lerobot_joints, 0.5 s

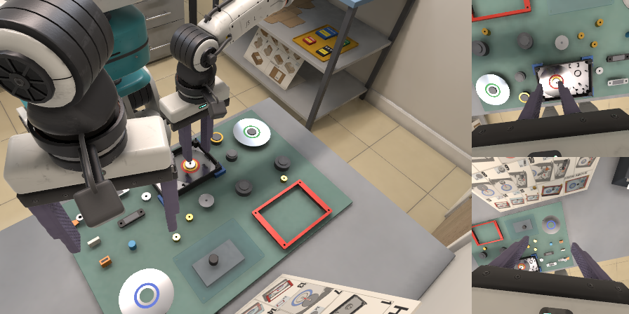R joints 114 25 -105 66 -68 95 -115, 557 -178 246, 0 0 -100, -43 -90 0, 105. L joints 94 25 -101 109 90 -80 81, 390 61 62, 0 0 -100, -5 -100 0, 37. Torso joints 351. Base. Camera 767 -222 634, -42 46 -78, 66 75 9
{"right_j1.pos": 114.2, "right_j2.pos": 24.8, "right_j3.pos": -104.6, "right_j4.pos": 66.2, "right_j5.pos": -68.4, "right_j6.pos": 95.4, "right_j7.pos": -115.2, "right_grip.pos": 82, "left_j1.pos": 94.5, "left_j2.pos": 24.5, "left_j3.pos": -101.2, "left_j4.pos": 109.3, "left_j5.pos": 90.5, "left_j6.pos": -80.0, "left_j7.pos": 81.3, "left_grip.pos": 29, "t1.pos": 350.6, "forward.pos": 0.0, "left.pos": 0.0, "turn_left.pos": 0.0}

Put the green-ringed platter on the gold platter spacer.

{"right_j1.pos": 114.8, "right_j2.pos": 24.7, "right_j3.pos": -105.4, "right_j4.pos": 66.1, "right_j5.pos": -67.7, "right_j6.pos": 95.1, "right_j7.pos": -115.4, "right_grip.pos": 82, "left_j1.pos": 97.7, "left_j2.pos": 43.1, "left_j3.pos": -104.2, "left_j4.pos": 116.4, "left_j5.pos": 91.1, "left_j6.pos": -79.6, "left_j7.pos": 69.4, "left_grip.pos": 61, "t1.pos": 349.6, "forward.pos": -0.2, "left.pos": 0.0, "turn_left.pos": 0.0}
